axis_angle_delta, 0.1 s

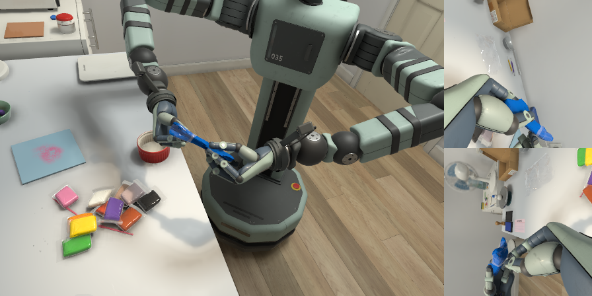R 576 -98 228, 27 91 32, 74 2 -67, 0, tips 11 33 105, 14 43 106, 6 38 53, -9 36 47. L 596 -33 238, 17 -94 29, -86 0 51, 0, tips 16 -29 104, 15 -41 105, 2 -40 104, -9 -36 47. Camera 950 95 623, -68 -21 -70, -40 91 11

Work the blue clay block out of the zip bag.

right position: 0.0 -0.6 0.0; rotation: 0.12 -0.08 -0.99 0.1; gripper: 0.0; thumb: 0.3 1.8 -0.7; index: 0.3 -1.6 -0.7; middle: 0.0 0.0 0.0; ring: 0.0 -0.1 0.0
left position: 0.0 0.1 0.0; rotation: 0.06 0.06 1.00 0.1; gripper: 0.1; thumb: -0.1 -1.8 -0.7; index: 0.2 0.9 -0.4; middle: 0.2 0.6 -0.5; ring: 0.0 0.0 0.0
